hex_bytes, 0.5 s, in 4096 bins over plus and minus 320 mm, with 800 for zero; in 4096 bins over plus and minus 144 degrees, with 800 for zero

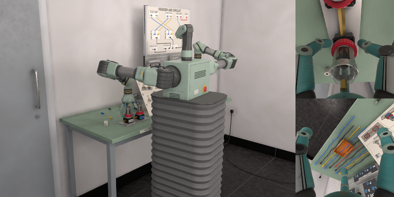R 397 361 2260, 0 100 0, -83 0 56, 142, tips 0 -82 147, 71 41 147, -71 41 147. L -136 566 1891, 0 100 0, 95 0 -31, 65, tips 0 40 146, 35 -20 146, -35 -20 147. Base. Camera 632, 0 23 97, 100 0 0

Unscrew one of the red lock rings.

800800800800800800000800800800800800800800800800800802802801800859C3D8007997E878584F7DC8778487DB800800800
